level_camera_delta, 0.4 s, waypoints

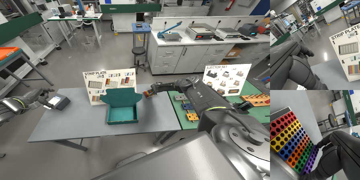R 196 701 576, 32 94 14, -38 0 93, 48, tips 13 -3 104, 12 77 107, 6 38 53, -9 36 47, -18 35 43. L -404 368 253, 11 93 35, 38 29 -88, 59, tips 13 10 103, 13 -86 105, 5 -36 62, -9 -34 56, -18 -33 50. Base. Head -19 50. Camera 723, 0 77 64, 100 0 0

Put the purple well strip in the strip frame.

R500502500500500500502t500499500i500502500m500499500r500499500l500500500 L500500500500500500499t500500500i500497499m500499499r500500499l500500500 B500500500 E500500
